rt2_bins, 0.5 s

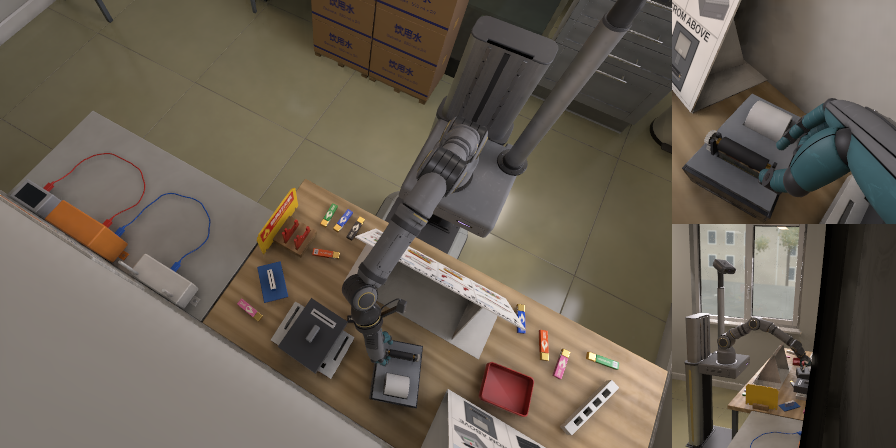R 616 73 115, -25 39 -89, 94 32 -12, 15, tips 12 20 104, 13 59 105, 5 37 63. Base. Camera 786 12 1175, -35 -19 -92, -49 87 1

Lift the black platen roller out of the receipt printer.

0 120 151 115 128 128 128 240 128 131 128 129 126 128 129 128 128 128 128 128
